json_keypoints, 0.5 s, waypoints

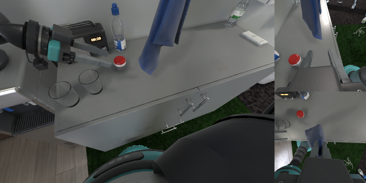R 410 -249 1317, 5 -2 -100, -5 -100 2, 7. L 363 -18 1065, 1 -82 -58, -100 -1 0, 42. Camera 75 -23 1299, 51 -18 -84, -33 -94 0
{"right": {"points": [403.2, -246.9, 1436.5, 410.4, -235.5, 1316.5, 409.1, -262.9, 1316.9]}, "left": {"points": [362.2, 79.8, 1134.6, 331.9, -18.4, 1065.3, 394.0, -18.0, 1065.4]}}

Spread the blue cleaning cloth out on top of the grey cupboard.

{"right": {"points": [405.0, -225.7, 1440.2, 411.1, -214.6, 1320.1, 409.9, -240.5, 1320.5]}, "left": {"points": [362.2, 79.7, 1134.7, 331.8, -18.5, 1065.4, 393.9, -18.1, 1065.5]}}
